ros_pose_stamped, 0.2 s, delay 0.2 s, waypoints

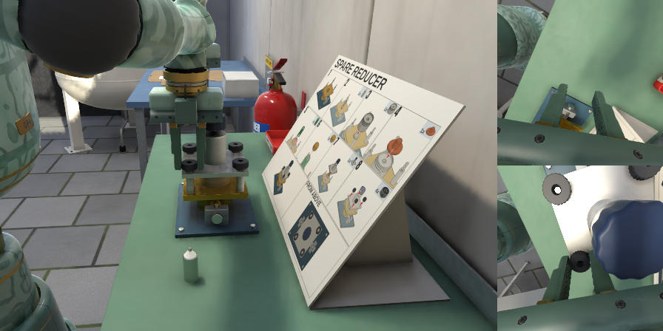R 405 -32 973, -1 -1 -100, 100 -4 -1, 26. L 413 200 1019, 0 0 -100, 95 31 0, 35. Base. Camera 421 -661 1225, 12 92 -38, 99 -13 2
right_pose: {position: {x: 0.4048, y: -0.0318, z: 0.9733}, orientation: {x: 0.721, y: 0.693, z: -0.005, w: 0.001}}
right_gripper: {position: 0.0257}
left_pose: {position: {x: 0.4130, y: 0.1998, z: 1.0190}, orientation: {x: 0.587, y: 0.809, z: 0.001, w: 0.001}}
left_gripper: {position: 0.0353}
base: {forward: 0.0000, left: 0.0000, turn_left: 0.000}

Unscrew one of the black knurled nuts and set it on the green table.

right_pose: {position: {x: 0.4058, y: -0.0323, z: 0.9736}, orientation: {x: 0.304, y: 0.953, z: -0.005, w: 0.001}}
right_gripper: {position: 0.0000}
left_pose: {position: {x: 0.4139, y: 0.1998, z: 1.0193}, orientation: {x: 0.587, y: 0.810, z: 0.004, w: 0.001}}
base: {forward: 0.0003, left: 0.0002, turn_left: 0.000}
